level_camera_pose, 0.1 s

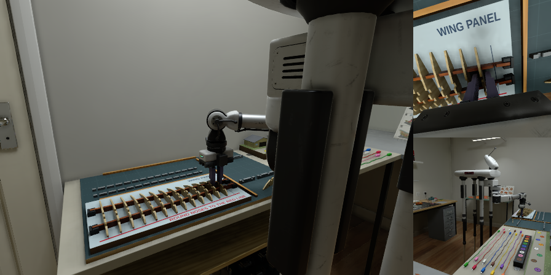R 32 336 715, 0 100 0, 86 0 50, 16. Base. Camera 388, 0 24 97, 100 0 0
R508584429500600500586500550016 B500500500

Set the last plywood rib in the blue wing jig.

R508582429
